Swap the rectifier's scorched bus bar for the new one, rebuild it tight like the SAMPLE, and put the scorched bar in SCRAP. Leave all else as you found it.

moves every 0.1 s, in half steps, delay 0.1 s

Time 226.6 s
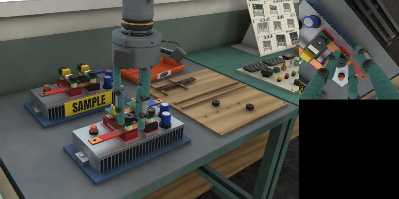C527 R494595409500600500562500422041e539487396

R500500483
R516498476
R517498467
R504500460
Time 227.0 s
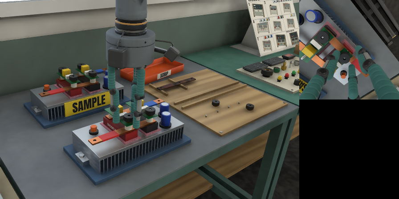C527 R493596409500600500563500422042e539488396

R489500461
R479500469
R500500489
R527500513
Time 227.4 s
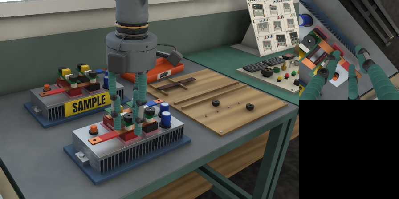C527 R492596402501600500562500422041e538488392

R516498541
R482498559
R469502540
R476504505
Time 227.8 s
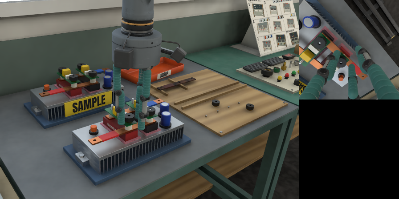C527 R494595409500600500563500422041e539487396

R499500481
R516498476
R517498467
R505498459
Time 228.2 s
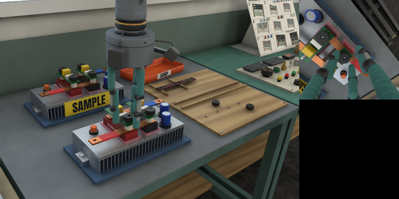C527 R492596409500600500563500422042e539488396

R488498459
R479498469
R501498491
R527500515
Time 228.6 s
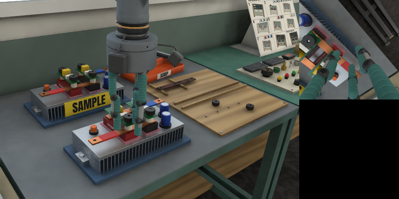C527 R492596401500600500562500422041e539488392

R517498543
R482498559
R468502538
R476504505
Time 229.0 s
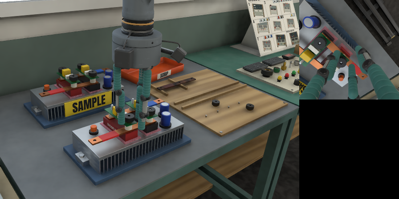C527 R494595409500600500563500422041e539487397

R499500481
R516498476
R516498466
R505498459
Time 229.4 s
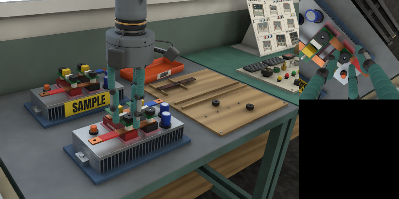C527 R492596409500600500563500422042e539488396

R488498459
R479500469
R501500491
R529500514
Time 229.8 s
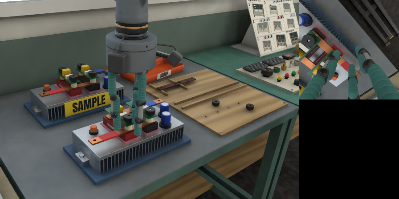C527 R492596401501600500562500422041e538488392

R516498541
R482498559
R469502540
R477504507
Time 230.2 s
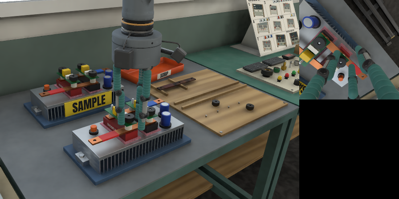C527 R494595409500600500563500422041e539487397

R499500481
R516498474
R515498468
R504498460
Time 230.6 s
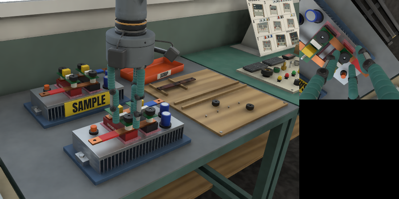C527 R492596409500600500563500422042e539488397

R488498459
R480498467
R501500491
R529500512
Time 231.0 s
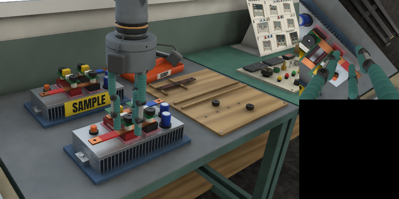C527 R492596402501600500562500422041e538488392

R516498541
R485498560
R475502546
R488504518
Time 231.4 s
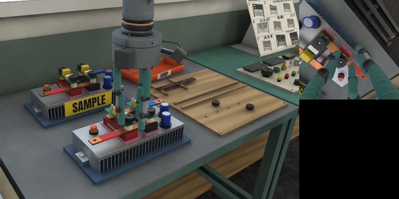C527 R494595409500600500563500422041e539487397

hold
hold
hold
R499500503
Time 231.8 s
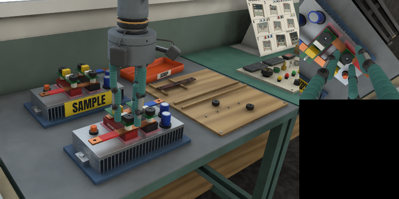C527 R493596411500600500563500422041e538488398

R497500497
R489498489
R492500484
R508502482
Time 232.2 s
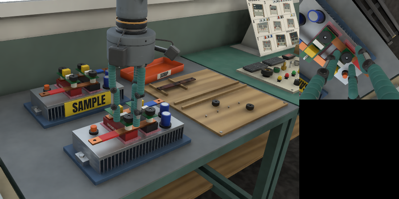C527 R491596410500600500563500422041e538488398

R515502473
R511500461
R493500460
R475500465
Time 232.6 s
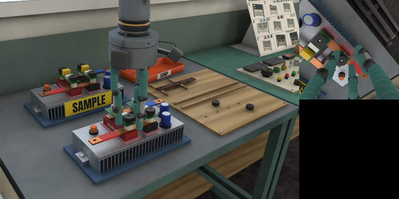C527 R494596407501600500562500422042e539487395

R471500471
R482500471
R498500484
R519498510
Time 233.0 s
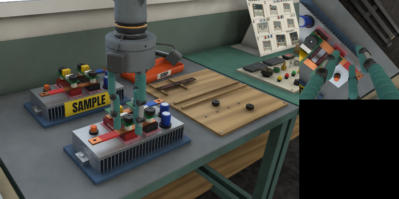C527 R493596403502600501561499421044e538488392

R521500548499492503500
R489498565498484501500
R471500552498484501500
R478504521
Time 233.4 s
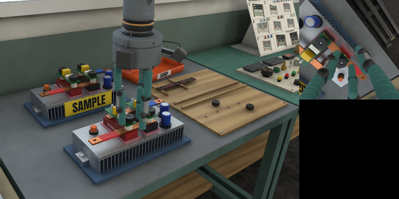C527 R494595410500600500566500425041e539486397

R496500500500498500500
hold
hold
R499502503500500500473
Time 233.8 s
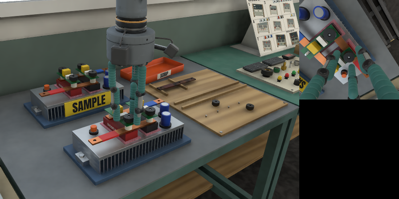C527 R492595412500600500569500428041e538488399

hold
hold
hold
R500500500
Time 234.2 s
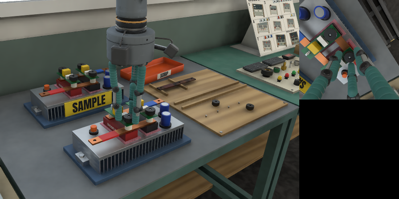C527 R492596412500600500569500428028e538488400

hold
hold
hold
R499500503500506500500
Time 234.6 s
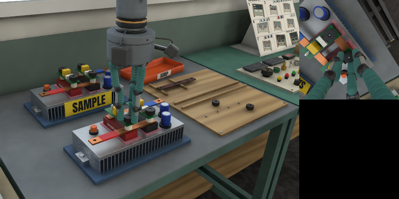C527 R492596412500600500569500428023e538488399

R499500503500514500500
R499500503500522500500
R499500503500526500500
R499500503500522500500
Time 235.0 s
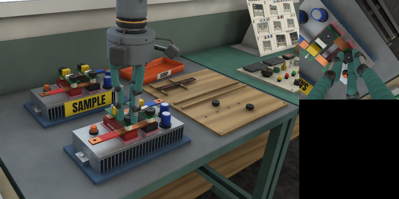C527 R492596412500600500563500423023e538488399

hold
hold
R499500503500504500518
hold
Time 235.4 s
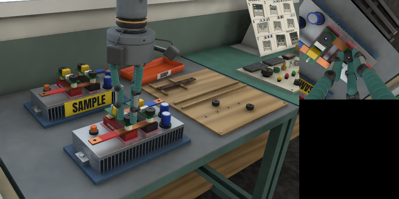C527 R492596412500600500557500418023e538488399

hold
hold
hold
hold
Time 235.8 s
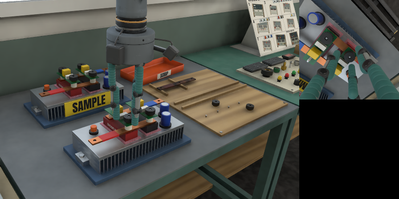C527 R492596412500600500555500417041e538488399

R500496500
R500482500
R503468503
R517462517500506500500
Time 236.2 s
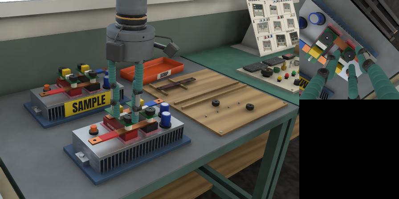C527 R492593412500600500555500417041e539487399

R534464536500514500500
R553478559500522500500
R565494573500526500500e539482528
R572506579499530498500e535488534
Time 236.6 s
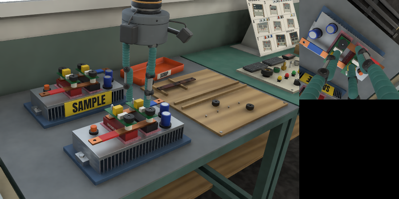C527 R501587422499600500545500411041e546482402

R574512578501530497500e531488541
R572518579501530497500e528492545
R570520580501530497500
R572522579502528499500
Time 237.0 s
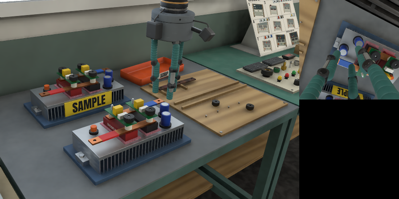C527 R517590439500600499524500403041e553479411

R572524579502528499500
R571524577499528498500
R571526577499530498500
R569528578502530499500
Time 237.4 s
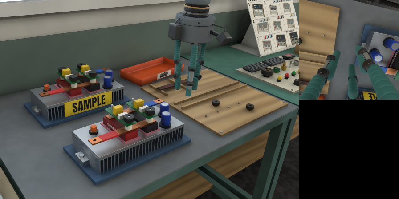C527 R532595455500600499503499400041e559480422

R571532577502528499500
R571534575502528499500
R567534577502528499500
R565536573500528500500
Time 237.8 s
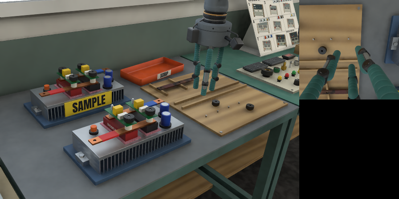C527 R548603472500600500481500402041e564483436

R561538568500524500500
R547536553502518499500
R530530533502512499500
R514516514502506499500
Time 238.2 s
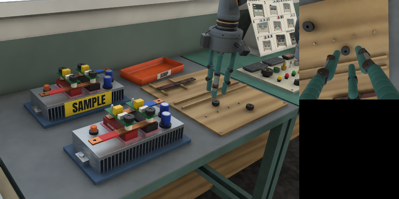C527 R560611485500600499465499406041e570489450

hold
R500500500
hold
hold
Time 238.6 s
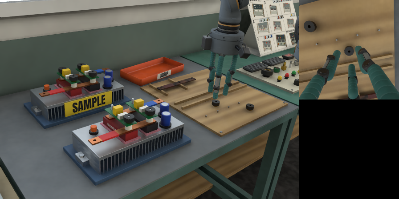C527 R561612486500600500464500407041e571490452

hold
hold
R501498497
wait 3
R500522500500500500496
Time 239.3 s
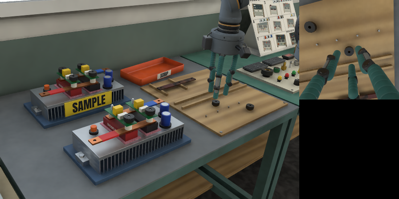C527 R561612485500600500464500407041e571490452

R501542497
R501544497
R500532500
R500516500
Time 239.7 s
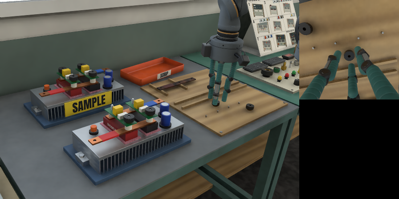C527 R561618485500600500464500407037e570495455

hold
hold
R500500500500500500482
hold
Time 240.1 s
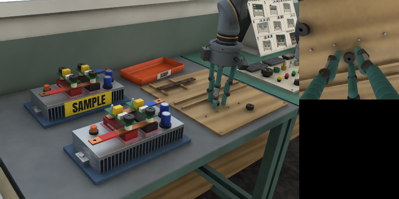C527 R561620485500600500464500407037e570496456

hold
hold
hold
hold
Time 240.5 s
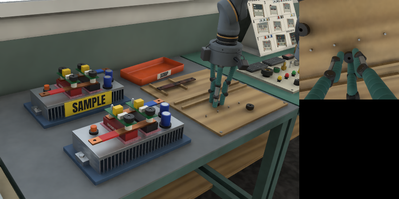C527 R561621485500600500464500407023e570496456

R500494500500500500494
R500466500
R497438499
R481428484
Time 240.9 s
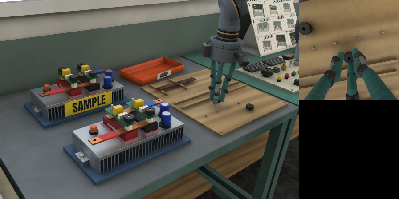C527 R561616485500600500464500407023e570494454

R460434470
R439444455
R427452445
R420460439
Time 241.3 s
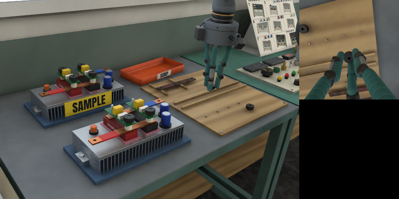C527 R552602478500600500464500407023e568485443

R419464437
R417468438
R417472438
R417474438
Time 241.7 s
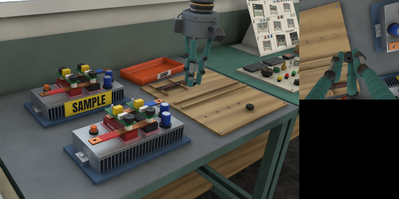C527 R534594465500600501464501407023e561481431

R417476438
R417478436
R417480436
R415482437
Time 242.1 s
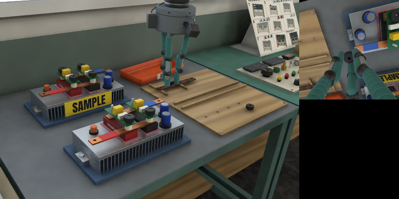C527 R516589452500600500464500407023e553482421

R415484437
R415486437
R415490437
R417496438500500500500
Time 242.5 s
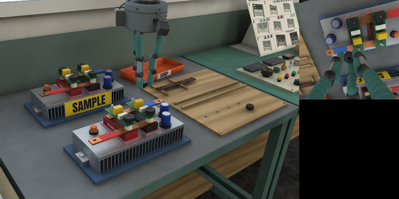C527 R497586438500600500463500407023e544485413

R422502443
R440510457
R461516472
R482512488
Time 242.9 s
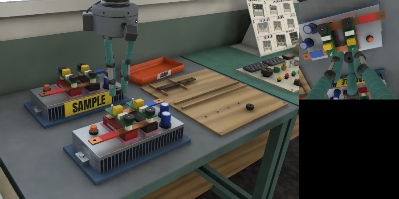C527 R482587427501600501463501407023e534493408

R494504496
hold
hold
R500512500
